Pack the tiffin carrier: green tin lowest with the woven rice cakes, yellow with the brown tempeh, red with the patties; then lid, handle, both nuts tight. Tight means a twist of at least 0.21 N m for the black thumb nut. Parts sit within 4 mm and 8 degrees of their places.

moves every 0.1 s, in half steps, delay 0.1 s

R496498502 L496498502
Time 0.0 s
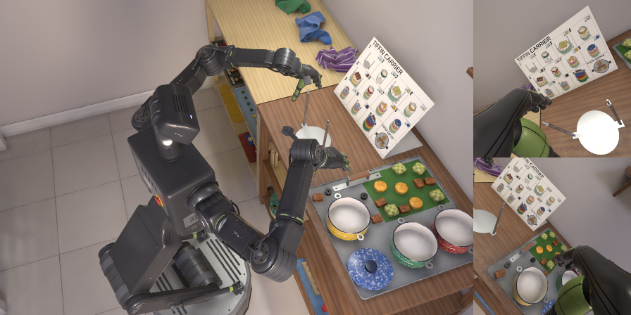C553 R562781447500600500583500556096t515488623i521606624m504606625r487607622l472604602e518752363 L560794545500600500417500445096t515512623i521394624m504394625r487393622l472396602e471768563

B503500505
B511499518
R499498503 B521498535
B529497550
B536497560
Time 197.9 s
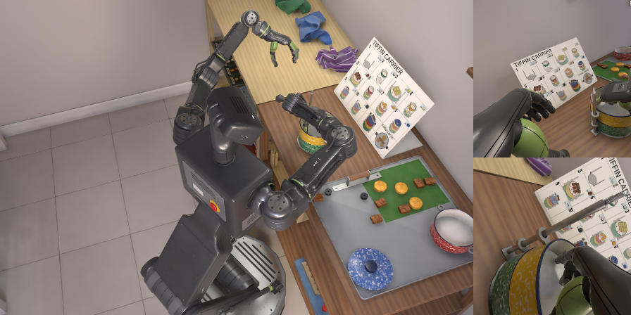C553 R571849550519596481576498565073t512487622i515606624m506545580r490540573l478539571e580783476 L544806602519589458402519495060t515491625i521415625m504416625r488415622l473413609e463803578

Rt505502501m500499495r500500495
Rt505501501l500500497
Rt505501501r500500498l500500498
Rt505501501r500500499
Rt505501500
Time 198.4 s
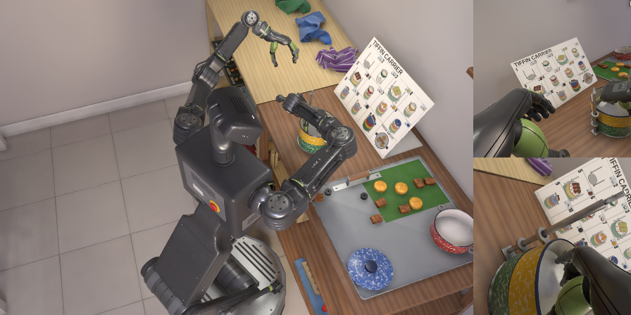C553 R572849550519596481576498565072t514488623i515605624m506544575r490540567l478539560e580783476 L545806602519589458402519495060t515491625i521415625m504416625r488415622l473413609e463803578

Rt505501500
Rt505501500
Rt505502501
Rt505502501
hold
Rt505503501
Rt505503501
Rt505504501
hold
Rt505504501
hold
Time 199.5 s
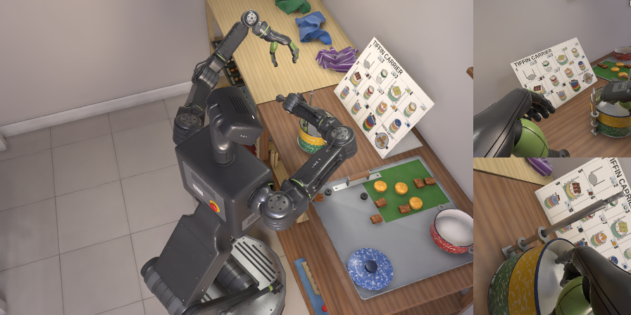C553 R571849550519596480576499565071t516489623i515605624m506544575r490540567l478539560e580783476 L544806602519589458402519495060t515491625i521415625m504416625r488415622l473413609e463803578

Rt505504501
hold
hold
Rt505504501
Rt505504501
hold
hold
Rt504502500
hold
hold
Rt505503501
hold
hold
Rt504504501
Rt502504501
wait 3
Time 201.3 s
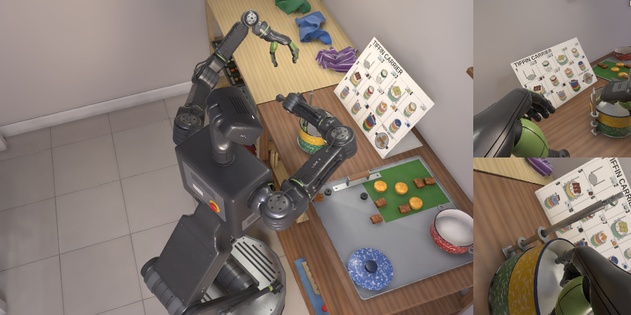C553 R571849550519596480576499565070t516489623i515605624m506544575r490540567l478539560e580783476 L544806602519589458402519495060t515491625i521415625m504416625r488415622l473413609e463803578

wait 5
Rt503504500
hold
hold
R501502497t505502501
Rt504502501
Rt503502501
hold
hold
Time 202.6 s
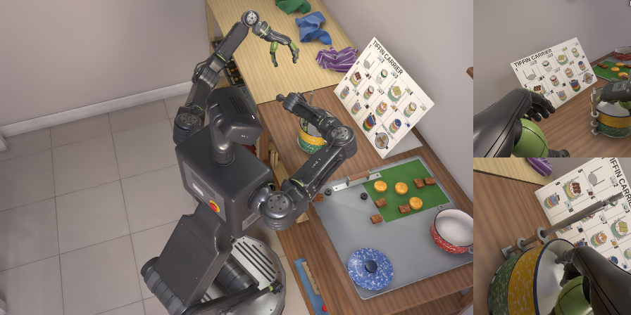C553 R572848550519596480576499565069t516490623i515605624m506544575r490540567l478539560e580783476 L544806602519589458402519495060t515491625i521415625m504416625r488415622l473413609e463803578

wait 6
R500488496t500510503i500490502
R500468496t499518502i500482502
R507438495504504498500i500484501
R515422489504508498500t499509499i500488500
R536438478507518495500t499507499i500489500
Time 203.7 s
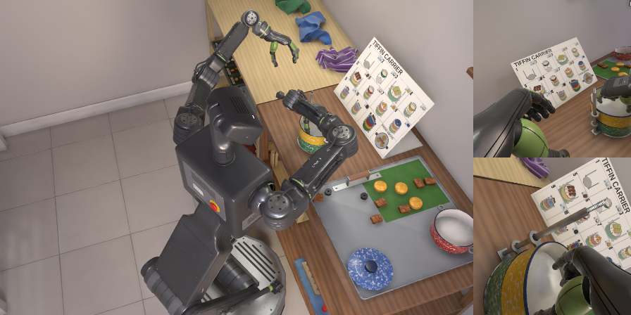C553 R572842550519596481576497564046t516506625i515589626m506544575r490540567l478539560e581780475 L545806602519589458402519495060t515491625i521415625m504416625r488415622l473413609e463803578

R558462468510528493500t500503499i500495500e518478475
R569478464515534494500t500504500i500495500e522486471
R570482461515534494500t500504500e522492471
R570482459514534492500t500499500i500499500
R568478460514534492500t501507499i501492499m500500499r500501499l500500499
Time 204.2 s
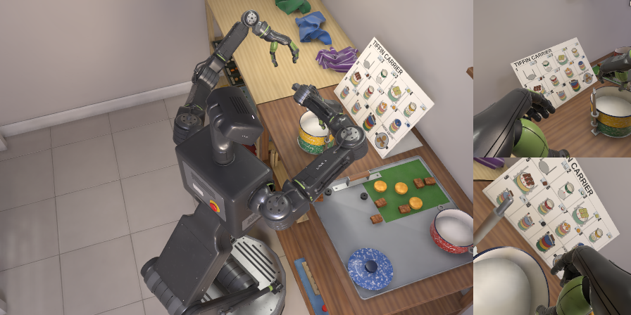C553 R587832543519597486590488543034t515513624i515579625m506544575r490540567l478539560e586774467 L545806602519589458402519495060t515491625i521415625m504416625r488415622l473413609e463803578

R565478459515534494500t500502500i500499500l501500500
R564480457513534494500t500508499i500493499m500500499r500500499l500500499
R564480455512534493500t499499500i499503500m500500501l500500501
R563478453514534492500i500503500m500500501e516494471
R559478451514534492500t500497501r500500501e514490472
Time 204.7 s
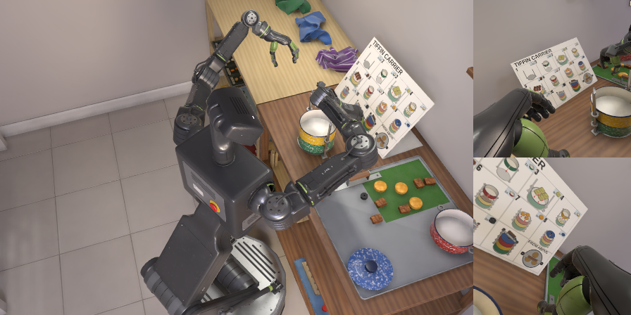C553 R605827532522597492597479511025t515519624i515574625m506543574r490540566l478539559e592774459 L545806602519589458402519495060t515491625i521415625m504416625r488415622l473413609e463803578

R559476449512534493500
R557476450513534494500
R559476449515534494500
R558480447514534492500
R556484448514534492500e506488478
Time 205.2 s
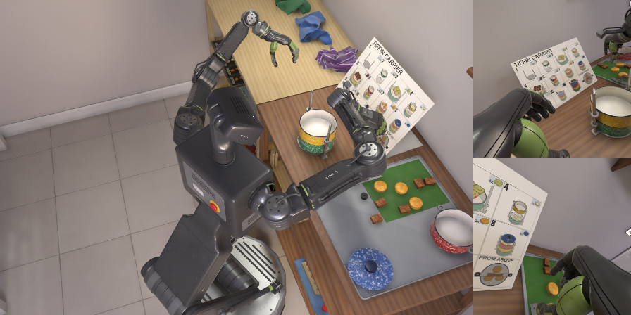C553 R623820519527596498593474473030t515515625i515578625m506544575r490540566l478539560e597772448 L545806602519589458402519495060t515491625i521415625m504416625r488415622l473413609e463803578

R555490450512534493500e501482482
R555496455513534494500e504494483
R553506456515534494500e508510488
R553516456514534492500
R552524458512534493500
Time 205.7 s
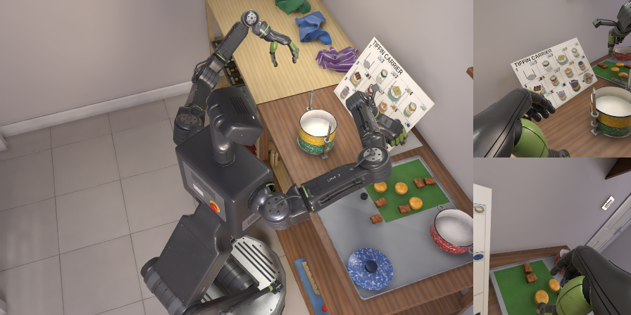C553 R637819508532595501579474445030t515516625i515578625m506544575r490540566l478539560e598771444 L544806602519589458402519495060t515491625i521415625m504416625r488415622l473413609e463803578

R551530461512534493500
R549538462514534492500
R548544464514532492500
R549548466514532492500
R547550467514534492500
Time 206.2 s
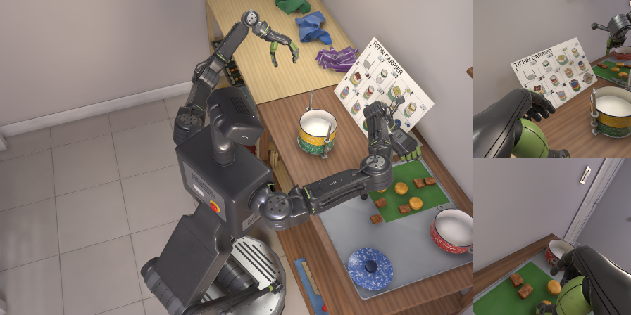C553 R652829498538593502556479420030t515516625i515578625m506544575r490540566l478539560e601779443 L545806602519589458402519495060t515491625i521415625m504416625r488415622l473413609e463803578

R547552467515534494500e496534521
R545552468515532494500e495536524
R541552469512528493500
R533552475510524493500
R519544483505516496500
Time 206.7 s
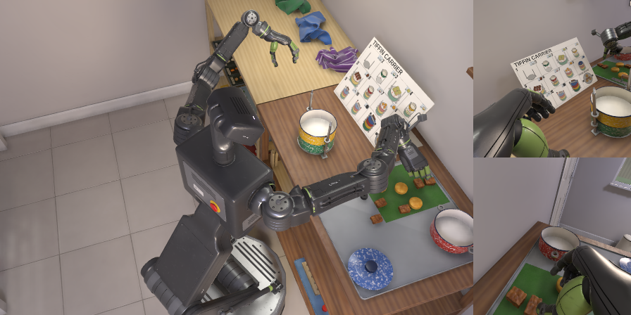C553 R665844490544590501529488405030t515516625i515578625m506544575r490540566l478539560e600790448 L545806602519589458402519495060t515491625i521415625m504416625r488415622l473413609e463803578

R506532493
R499516498
hold
hold
R498498496
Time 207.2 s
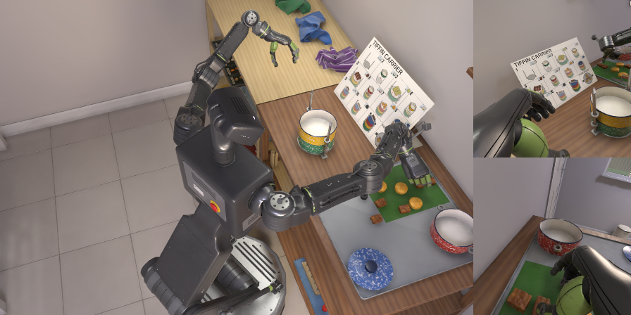C553 R668851489545589500522489403030t515516625i515578625m506544575r490540566l478539560e599795451 L545806602519589458402519495060t515491625i521415625m504416625r488415622l473413609e463803578

R499500498
R498508505502500499500
R495518513t500502500
R496530515t500506499i500495500m500500499r500500499l501500499
R495538513500502500500t500502500i500497500
R496536506t500504500i500496500
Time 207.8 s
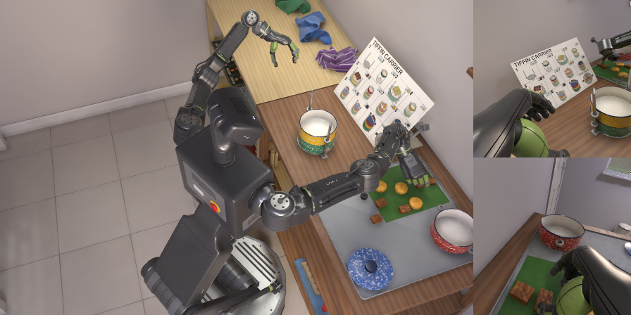C553 R667855491545589501522490403028t515518624i515577625m506544574r490540566l479539560e597799455 L545806602519589458402519495060t515491625i521415625m504416625r488415622l473413609e463803578

R498526501t500503500i500496500
R498514496t500504500m500500501
R498508494t500504500i500496500r500500501
Rt500501500i500499500
Rt500505499i500495499m500500498r500500499l500500499
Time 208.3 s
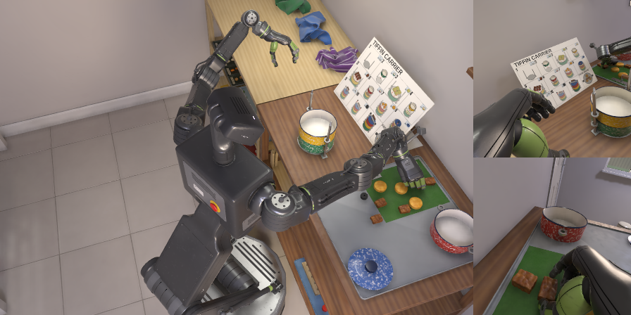C553 R667862492545589500521490403021t515522624i515572625m506543574r490540566l479539559e593804459 L545806602519589458402519495060t515491625i521415625m504416625r488415622l473413609e463803578

Rt500506499i501493499m500500497r500500497l500500497
Rt500507499i501492499m500500497
Rm500500497r500500497l501500497
Rm500500497r500500497l501501498
R497498497m500500497r500500497l501501498
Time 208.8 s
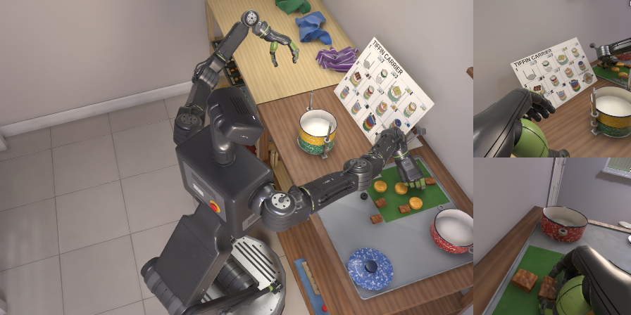C553 R667862492545589500521490403020t515523624i516571625m506543570r490540562l479539555e593804459 L545806602519589458402519495060t515491625i521415625m504416625r488415622l473413609e463803578

Rm500500497r500500497l500501498
hold
Rm500500497r500501498l500501498
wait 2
R495482498500498500500m500501499r499501499
R490464502500496500500
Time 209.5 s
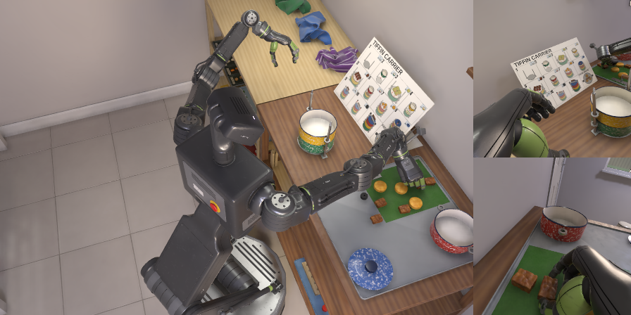C553 R667862492545589500521490403020t515523624i516571625m506543565r491541558l479541552e593804459 L545806602519589458402519495060t515491625i521415625m504416625r488415622l473413609e463803578

R472450516500486500500
R451446532500474500500
R436446543500468500500
R430450550501464502500e511458476 Le504498500
R428452555501462502500e505462487
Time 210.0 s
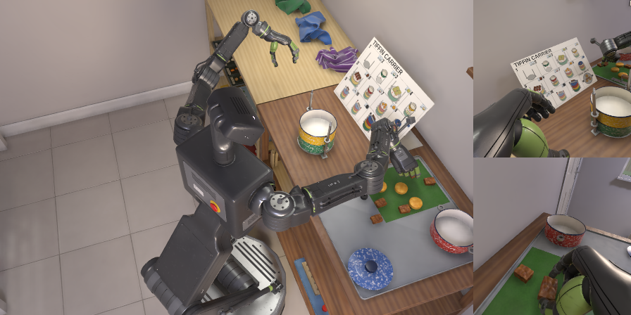C553 R657850499545589508537489408020t515522624i516571625m506544564r490541558l479541552e599794449 L545806602519589458402519495060t515491625i521415625m504416625r488415622l473413609e463803578

R426454556501462502500e500462496
R427456558501462502500
R427460558500460500500
R427462558500460500500
R428466559501462502500
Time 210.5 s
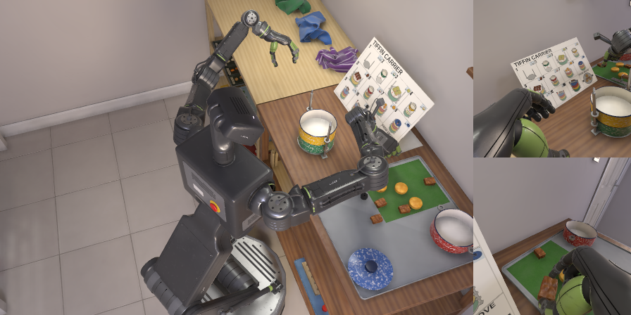C553 R637839516539589523568490427020t515522624i516571625m506544564r490541558l479541552e600784447 L544806602519589458402519495060t515491625i521415625m504416625r488415622l473413609e463803578

R428470561501462502500e488478523
R427472564500462500500e485478526
R427472564500462500500e484484529
R425474565501460502500e484488529
R425474565501460502500e482486529
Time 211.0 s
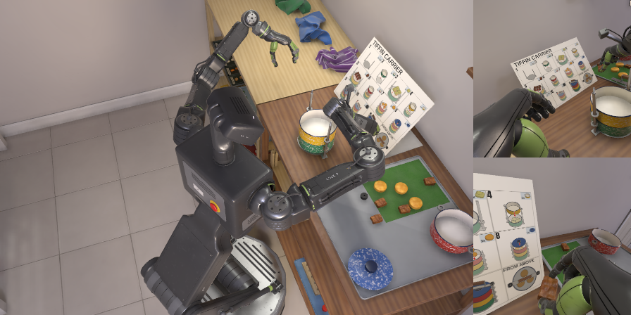C553 R617831533528589535589489455020t515522624i516571625m506544564r490541558l479541552e596779453 L545806602519589458402519495060t515491625i521415625m504416625r488415622l473413609e463803578

R427476564503462501500e480486530
R427478562503462501500
R426482556500462500500
R425494543500460500500
R424508531502462499500e492502512
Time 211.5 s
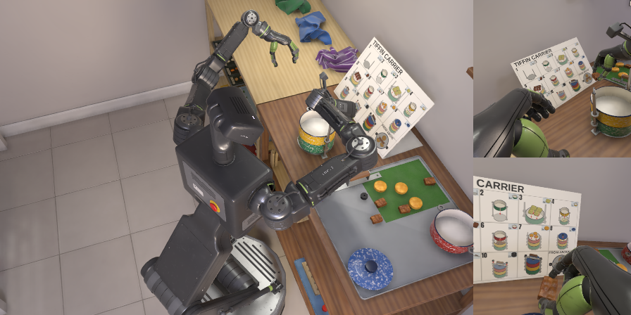C553 R596825551514589543599490490020t515522624i516571625m506544564r490541558l479541552e592776461 L544806602519589458402519495060t515491625i521415625m504416625r488415622l473413609e463803578

R428520516503464501500
R435526506501468502500
R452524499500476500500
R469518494500486500500
R484510494501494502500
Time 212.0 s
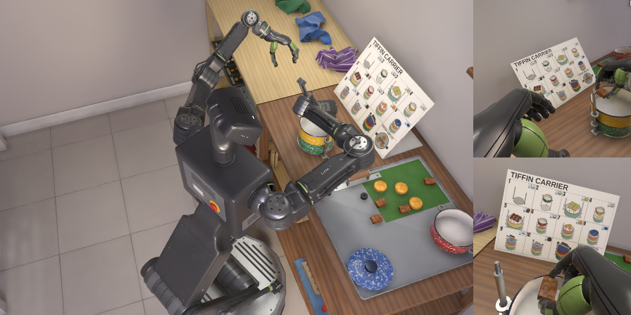C553 R577830556500589545597489521020t515522624i516571625m506544564r490541558l479541552e591778462 L545806602519589458402519495060t515491625i521415625m504416625r488415622l473413609e463803578

hold
Rt501507499i500494499r500501499
R501496497
hold
hold
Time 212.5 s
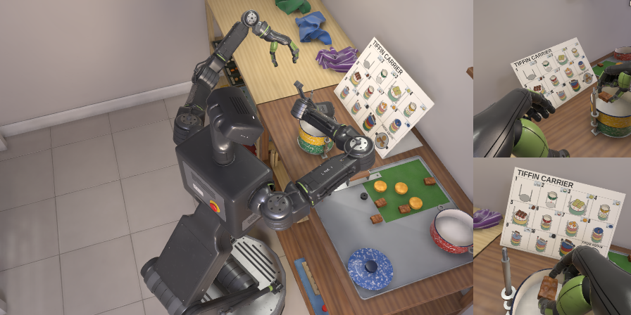C553 R575832555498589545597490523020t515523624i515571625m506544564r490542557l479541552e591779462 L545806602519589458402519495060t515491625i521415625m504416625r488415622l473413609e463803578

hold
hold
R501498497
hold
R501498497
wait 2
R502508499
R503522501
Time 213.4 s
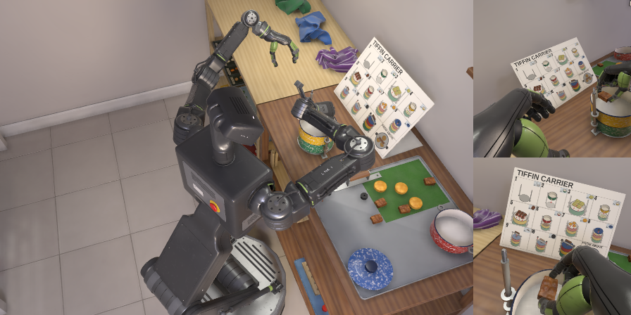C553 R575833556498589545597490523020t515523624i515571625m506544564r490542557l479541552e591780462 L544806602519589458402519495060t515491625i521415625m504416625r488415622l473413609e463803578

R504538505500498500500e496516511
R506546508
R504542509
R502534506
R502524504
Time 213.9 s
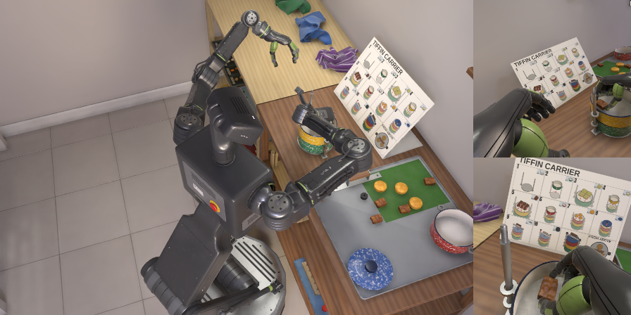C553 R576844558498589545597490524020t515523624i515571625m506544564r490542557l479541552e590785465 L545806602519589458402519495060t515491625i521415625m504416625r488415622l473413609e463803578

R501518502t500505499i500495499
R500512500t500502500i500498500
R502504499t500499500i500501500
Rt500497500i500503500
Rt500497500i500504500
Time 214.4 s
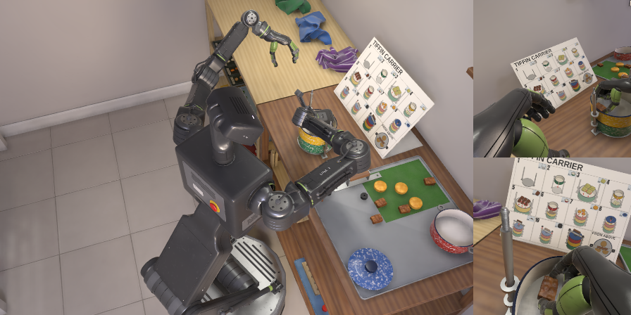C553 R577847559498589545597490524022t515521625i515572625m506544564r490542557l479541552e590788465 L544806602519589458402519495060t515491625i521415625m504416625r488415622l473413609e463803578

hold
Rt500498500i500501500m500500501r500500501l500500501
R498496496t500498500
R498482496t500497500
R499462494t500499500m500500501r500499501l500499501
R496440486m500499505r500500502l500500502e501464493
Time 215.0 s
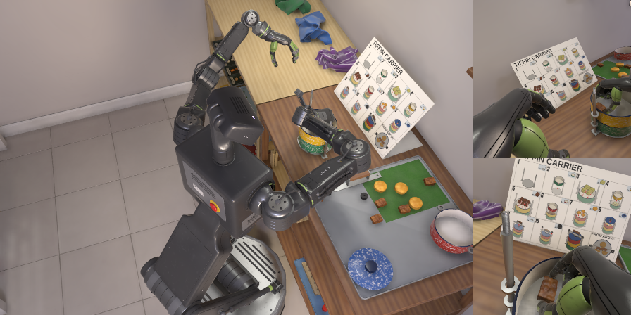C553 R577845559498589545597490524027t515518625i515575625m506544565r490542558l478541553e590787465 L545806602519589458402519495060t515491625i521415625m504416625r488415622l473413609e463803578

R499426478t500498500i501503500m500500506r500500504l500500503e506452482
R524430464497502499500m500500506r500500504l500500503
R553440451493504499500i500503500m500500504r500500503
R576454443491506499500r500500502l500500502
R587466443489506500500r500500502e526478439
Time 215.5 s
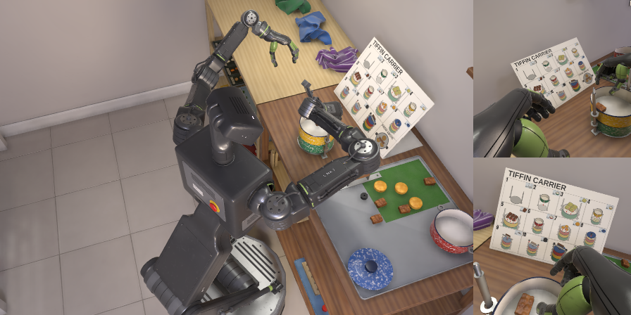C553 R584828550500591542597490522030t515516625i515578625m506544573r490541563l478540557e594777457 L544806602519589458402519495060t515491625i521415625m504416625r488415622l473413609e463803578

R591474443489504500500m500500501e523482438
R591478443489506500500r500499501e520490441
R592486441488506498500r500499501l501499501e518496445
R591490439490506498500e515498448
R591500439489506500500e513502449
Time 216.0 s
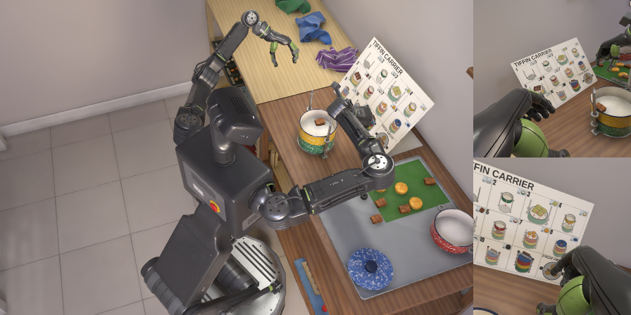C553 R609823535503594533598491518031t515515625i515578625m506544574r490541565l478540558e600773440 L545806602519589458402519495060t515491625i521415625m504416625r488415622l473413609e463803578

R591508439489506500500r500500501l500499501e511506454
R589516438488506498500
R587520439490506498500
R587524439490506498500
R588526441490506498500e505514472
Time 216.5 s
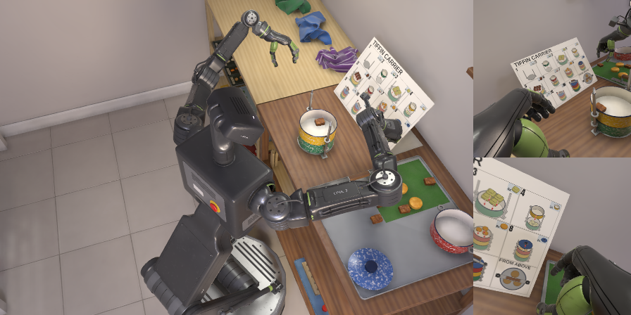C553 R634827519505597523599492513031t515515625i515578625m506544574r490540566l478539560e603775427 L545806602519589458402519495060t515491625i521415625m504416625r488415622l473413609e463803578

R588526441490506498500e504510483
R586528441490506498500
R585532444489506500500
R587536443489506500500
R586538446490506498500
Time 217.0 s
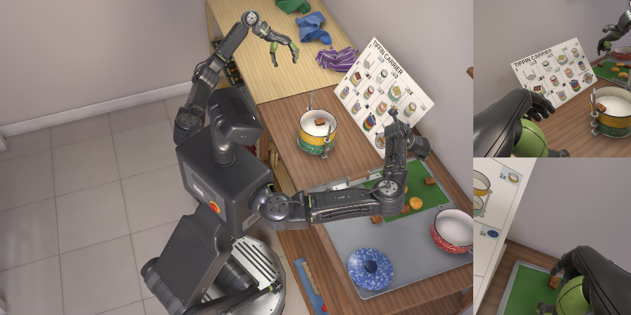C553 R659835504506599513599492509031t515515625i515578625m506544574r490540566l478539560e604780422 L545806602519589458402519495060t515491625i521415625m504416625r488415622l473413609e463803578

R584540447490506498500e502524514
R574542453492506497500e501522523
R560544461492504497500
R534540477
R511530491499502498500
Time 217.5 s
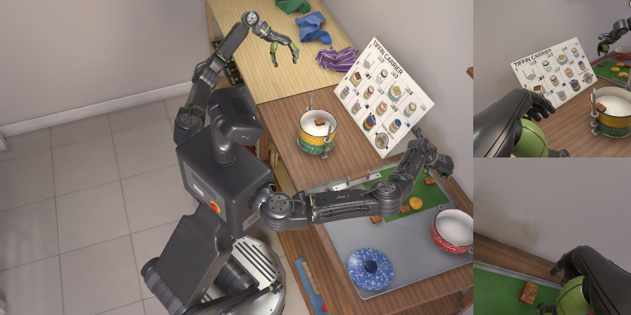C553 R679848491508600504600492505031t515515625i515578625m506544574r490540566l478539560e605787425 L545806602519589458402519495060t515491625i521415625m504416625r488415622l473413609e463803578

R499516498
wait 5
R497498499
hold
hold
R496506506500496500500
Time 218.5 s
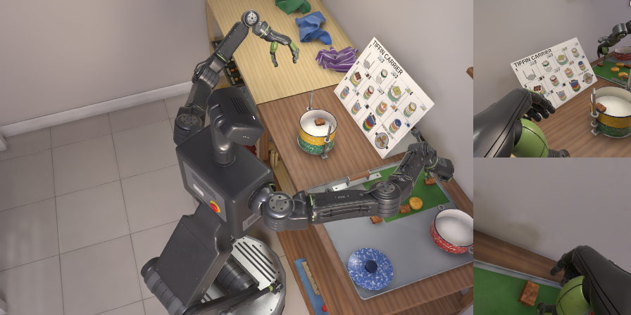C553 R679851491509600504600491504031t515515625i515578625m506544574r490540566l478539560e605789426 L545806602519589458402519495060t515491625i521415625m504416625r488415622l473413609e463803578

R495516513500492500500t500501500i500499500
R494530516500492500500t500505499i501495499m500500499r500500499l501500499
R495538513500494500500t500503500i500497500m500500501l501500500
R496534506t500504500i500496500m500500499
R498524501t500503500i500497500m500500501
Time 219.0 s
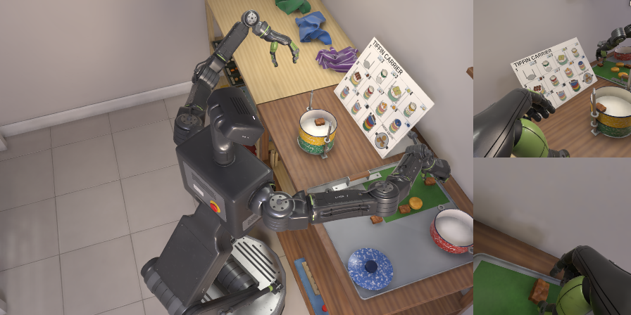C553 R678857495508600504599492509026t515519624i515575625m506544574r490540566l479539559e605793429 L545806602519589458402519495060t515491625i521415625m504416625r488415622l473413609e463803578

R497514499t500504500i500496500
R499506498t500504500i500496500
R499502498t499500500i500501500
Rt500503499i500497499m500500499
Rt500506499i500494499m500500497r500500497l500500498
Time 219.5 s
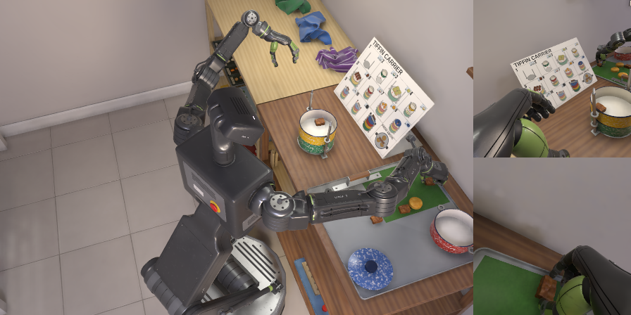C553 R679861495508600504599491510022t515521624i515572625m506544575r490540566l479539559e605795430 L545806602519589458402519495060t515491625i521415625m504416625r488415622l473413609e463803578

hold
R497494497i501494499m500500497r500500497l501500497
R495480498t501507499i501494499m500500497r500500497l501500497
R490466502i501493499m500500497
R465456519500498500500m500500497r500500497l500500498e501470493 Le504498500
